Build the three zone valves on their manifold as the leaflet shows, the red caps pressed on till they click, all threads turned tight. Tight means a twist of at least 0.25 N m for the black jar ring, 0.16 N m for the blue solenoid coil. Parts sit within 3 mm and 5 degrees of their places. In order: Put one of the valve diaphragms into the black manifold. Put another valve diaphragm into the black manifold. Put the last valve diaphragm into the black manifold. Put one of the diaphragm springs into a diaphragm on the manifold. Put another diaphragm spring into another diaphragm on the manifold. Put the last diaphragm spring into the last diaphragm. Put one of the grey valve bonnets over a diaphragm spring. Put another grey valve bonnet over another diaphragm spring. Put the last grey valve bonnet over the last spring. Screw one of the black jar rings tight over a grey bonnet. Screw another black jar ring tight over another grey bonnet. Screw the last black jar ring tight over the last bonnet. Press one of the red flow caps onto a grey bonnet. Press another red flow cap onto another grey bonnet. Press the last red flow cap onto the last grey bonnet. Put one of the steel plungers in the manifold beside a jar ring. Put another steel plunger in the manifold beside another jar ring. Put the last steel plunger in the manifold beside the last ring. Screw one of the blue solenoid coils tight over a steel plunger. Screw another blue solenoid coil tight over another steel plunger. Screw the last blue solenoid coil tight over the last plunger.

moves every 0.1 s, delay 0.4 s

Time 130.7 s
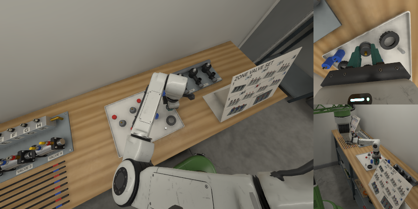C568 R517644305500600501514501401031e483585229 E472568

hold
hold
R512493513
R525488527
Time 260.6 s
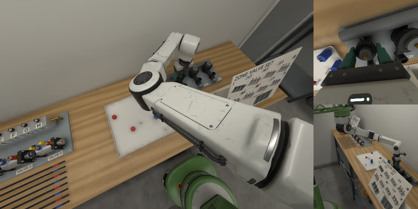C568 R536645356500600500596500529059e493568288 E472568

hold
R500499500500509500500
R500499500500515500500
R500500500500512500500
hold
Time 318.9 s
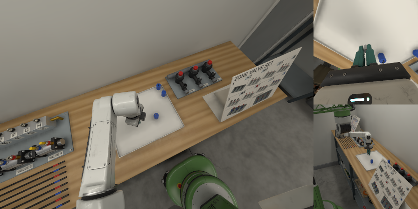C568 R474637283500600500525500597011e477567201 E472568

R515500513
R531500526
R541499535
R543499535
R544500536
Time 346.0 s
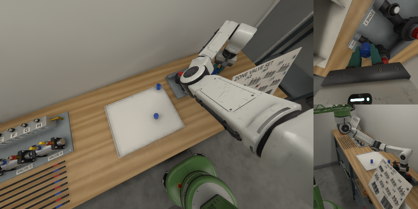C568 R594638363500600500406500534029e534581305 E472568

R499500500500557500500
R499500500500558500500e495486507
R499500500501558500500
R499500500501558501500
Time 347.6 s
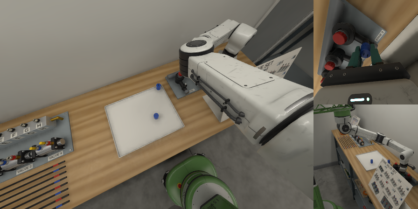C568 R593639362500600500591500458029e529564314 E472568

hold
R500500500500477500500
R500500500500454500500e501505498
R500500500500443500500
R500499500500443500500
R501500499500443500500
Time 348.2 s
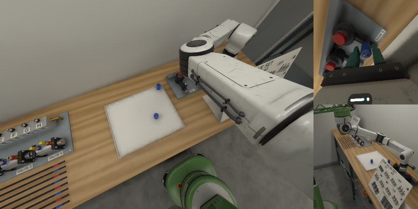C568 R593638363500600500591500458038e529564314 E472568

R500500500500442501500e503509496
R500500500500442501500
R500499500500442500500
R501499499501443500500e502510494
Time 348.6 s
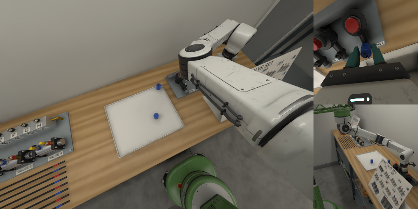C568 R593638363501600500596500530038e529567312 E472568

R500500500501443500500
R500500500500442500500
R500500500500442500500
R501500500500443500500e505510495
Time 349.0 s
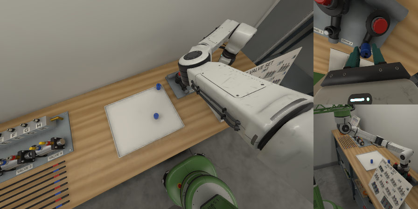C568 R593638363500600499542500591038e530572310 E472568

R500500500500443500500
R500499500500442500500
R500499499500442500500
R500500499500442500500e507510493
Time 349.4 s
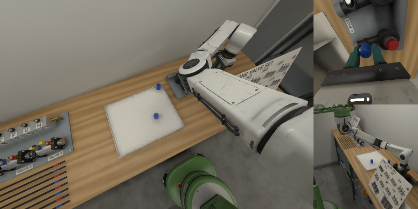C568 R593638363500600500461500592038e532577307 E472568

R500500500500443500500
R500500500500443500500
R501500500500442500500
R500500500500442500500
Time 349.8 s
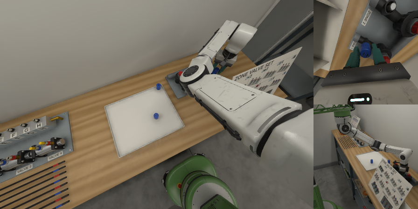C568 R593638363500600500406500533038e534582304 E472568

R500500500501443500500e508510494
R500500500501443500500
R500499500500442500500
R500499499500442500500
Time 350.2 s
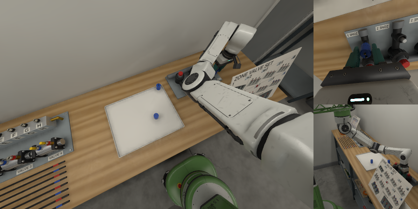C568 R593639363500600500412500453038e538586301 E472568

R501500499500443500500e510508493
R501500500500443500500
R500499501500446500500
R500500499500465500500
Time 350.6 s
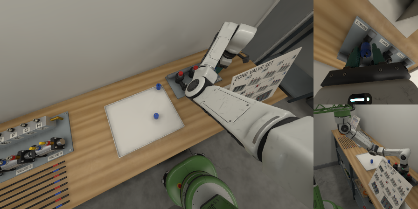C568 R593638363500600500476500403038e542590298 E472568

R500500499
hold
R500499501500500500462
hold
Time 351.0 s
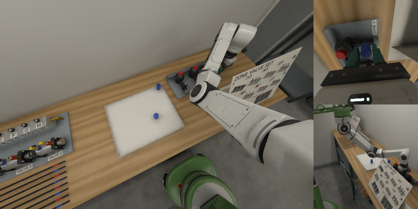C568 R593638363500600500554500416038e547594295 E472568

hold
hold
hold
hold
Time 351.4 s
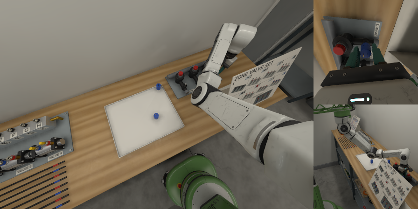C568 R593638363500600500563500423038e547594295 E472568

hold
hold
R500500500501523500500
R500500500501547500500e489493506
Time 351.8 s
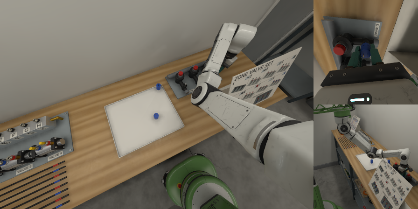C568 R593638363500600499564499423029e547594295 E472568

R500500500500557501500
R499500500500557501500
R500500500500558500500
R500500500500558500500e488490508
R500500500500558500500
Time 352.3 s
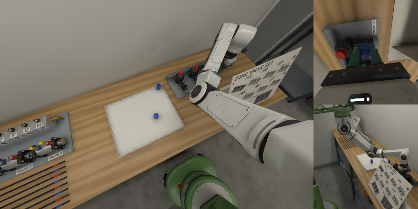C568 R594638363501600500536500407029e545593296 E472568

R500500500500558500500
R500500500501558500500
R500500500501557500500e489488508
R500500500500557500500
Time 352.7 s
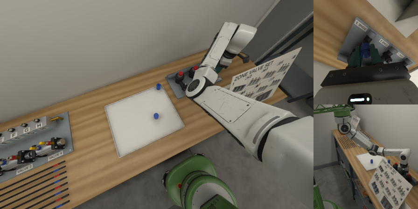C568 R594638363500600500455500411029e541589299 E472568

R500500500500558500500
R500500500500558500500
R500500500500558500500
R500500500500558500500e493486509
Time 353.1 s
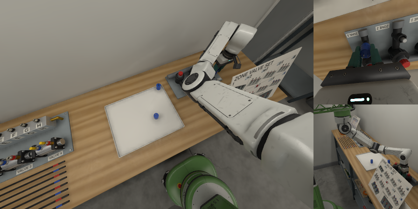C568 R594639363500600500404500473029e537585302 E472568

R500500500500558500500
R500500500500557500500
R500500500500557500500
R500500500500558500500
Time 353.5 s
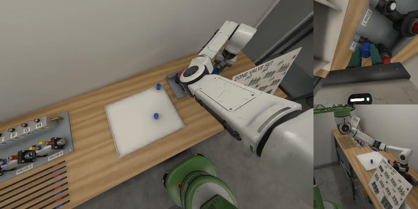C568 R593639363500600500415500553029e534580305 E472568

R500500500500558500500e496487508
R500500500500558500500
R500500500500558500500
R500500500501557500500
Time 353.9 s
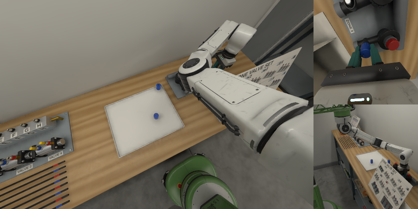C568 R593639363500600500482500598029e531575308 E472568

R500500500501557500500e498488506
R500500500500558500500
R500500500500558500500
R500500500500558500500
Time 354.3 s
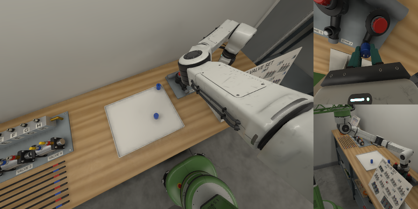C568 R593638363500600499561500579029e530570311 E472568

R500500500500554500510
R500500500500534500509e499492504
R499500500500513500500
hold
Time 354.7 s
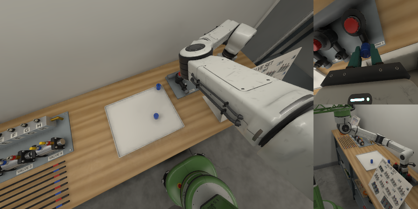C568 R594639363500600500600500509029e529566313 E472568

hold
hold
hold
hold
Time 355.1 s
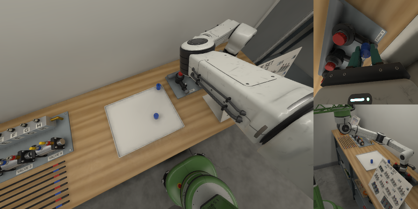C568 R594639363500600500591500458029e529563314 E472568

R501500500500479500500
R501500500500457500500
R500500499500446500500
R500499499500446500500
R500499500500446500500e501507496
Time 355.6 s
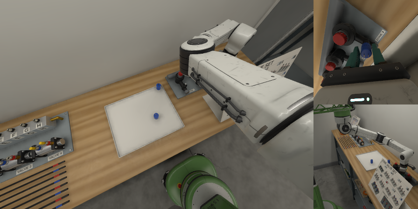C568 R593639363500600500591500459038e529563314 E472568

R500500500500446501500
R500500500500446501500
R501500499500446500500
R500499500501445500500
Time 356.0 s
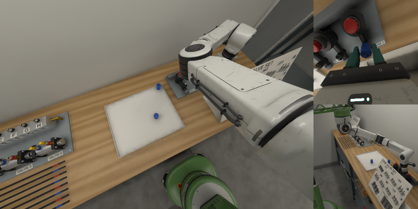C568 R593639363501600499597500526038e529567312 E472568

R500500500501445500500e502509496
R500500500500446500500
R500500500500446500500
R500499500500446500500
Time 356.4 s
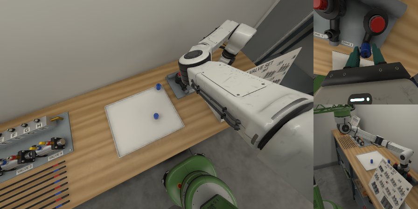C568 R593639363500600499551500586038e530571310 E472568

R501500499500446500500
R500500500500446500500e505509495
R500500500500446500500
R500499500500446500500
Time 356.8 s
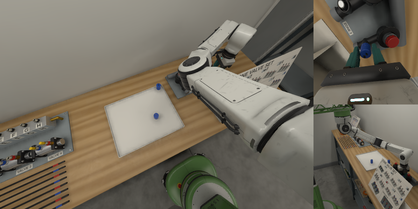C568 R593639363500600500474500597038e531575308 E472568

R501500499500446500500
R500500500500446500500e507510493
R500500500500446500500
R500499500500446500500
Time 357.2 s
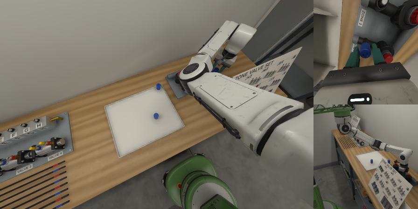C568 R593639363500600500414500550038e533580305 E472568

R501500499500445500500
R500500500501445500500e507509494
R500500500500446500500
R499499500500446500500
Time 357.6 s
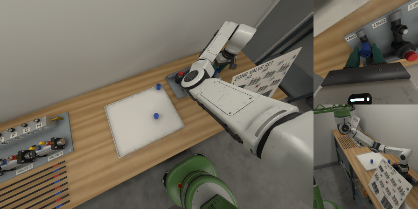C568 R593639363500600500403500475038e537585302 E472568

R500500499500450500500
R501500500500468500500
R500500500500487500500
hold
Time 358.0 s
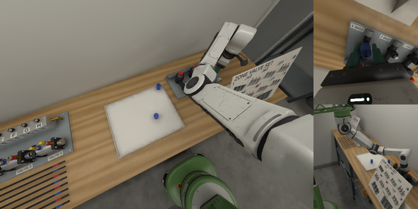C568 R593639363500600500450500414038e540589299 E472568

R500499499500500501462
hold
R501500500500501500500
R500500500
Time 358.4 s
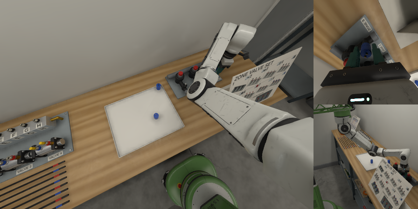C568 R593639363500600500495500400038e543591297 E472568

hold
hold
hold
hold
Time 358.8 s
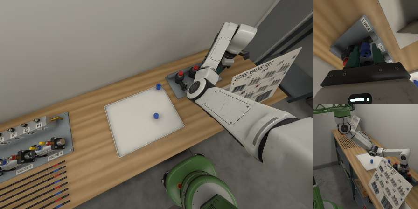C568 R593639363500600500496500400036e543591297 E472568

R500499500500521500500
R500500500500543500500e490492506
R500500500500553500500
R500500500500553500500
R500500500500553500500
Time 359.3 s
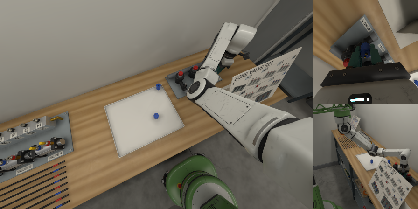C568 R593639363500600500495500400029e543591297 E472568

R500500500500553500500e490489508
R500500500500553500500
R500500500500553500500
R500500500500554500500
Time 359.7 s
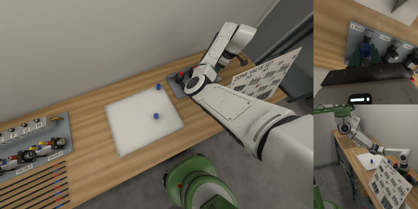C568 R593639363500600500434500425029e539588300 E472568

R500500500500554500500e492487508
R500500500500553500500
R500500500500553500500
R500500500500553500500
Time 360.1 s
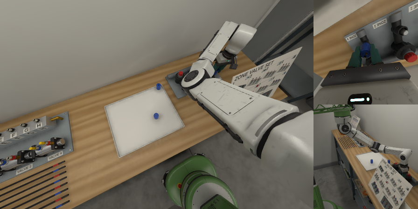C568 R593639363500600500400500492029e536584303 E472568

R500500500500553500500
R500500500500554500500e495488507
R500500500500554500500
R500500500500553500500
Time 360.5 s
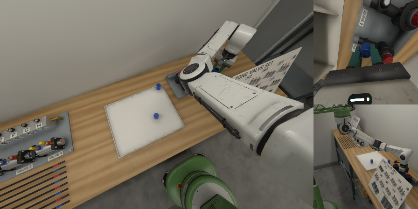C568 R593639363500600500423500564029e533579306 E472568

R500500500500553500500
R500500500500554500500e497488506
R500500500500554500500
R500500500500553500500
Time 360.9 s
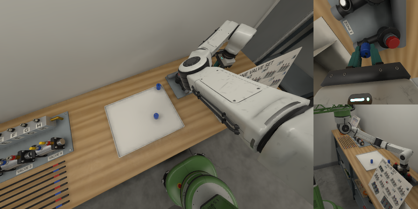C568 R594639363500600500490500599029e531574309 E472568

R500500500500551500500
R500500500500543500500
R500500500500534500500e498492504
R500500500501529500500
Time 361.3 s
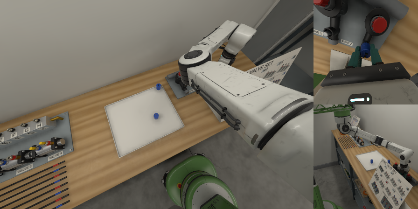C568 R594639363500600499562500578029e530570311 E472568

R500499500500527500500
R500499500500527500500
R500499500500525500500
R500499500500516500500
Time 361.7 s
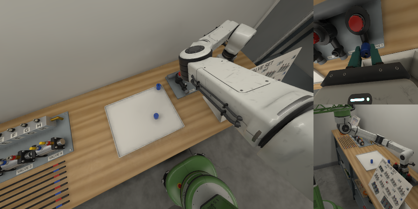C568 R594639363500600499596500528029e529567313 E472568

R499499500500507501500
hold
hold
hold
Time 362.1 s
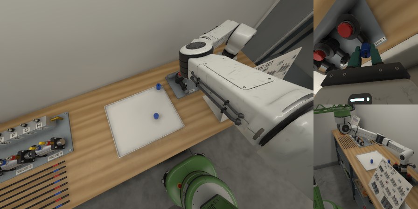C568 R594639363501600500600499491029e529565313 E472568

R500499500500501500511
hold
hold
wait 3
R500497499500501500503
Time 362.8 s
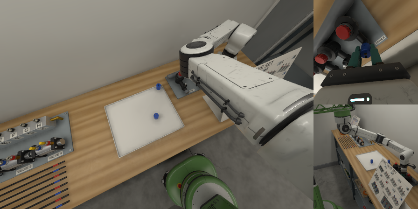C568 R594639363500600500599500486029e529565313 E472568

R500482499500500500500
R499465500500498500500
R496452499500493500500e488477506
R490450497500487500500e483476504
